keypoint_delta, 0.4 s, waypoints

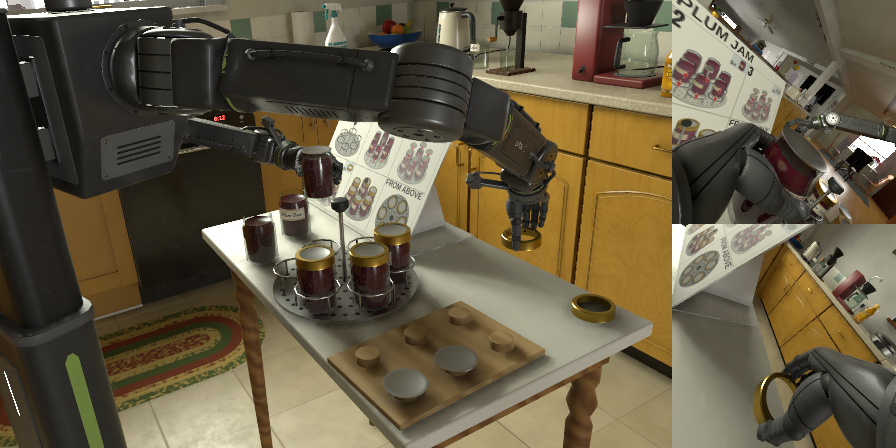R 290 433 928, 2 100 1, 34 -1 94, 60, tips 13 3 105, 18 75 105, 3 77 105, -11 73 102, -23 71 92. L -58 356 1128, 16 14 -98, -99 -1 -16, 62, tips 12 -2 105, 17 -81 107, 3 -72 106, -11 -74 103, -24 -76 91. Base. Camera 532, -3 39 92, 100 7 0

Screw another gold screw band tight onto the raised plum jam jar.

R392423556555502529452498499t500519499i499489500m500493500r500497500l500501500 L500499500514501502485500498t504457494i500515502m500512498r500506500l500502500 B500500500
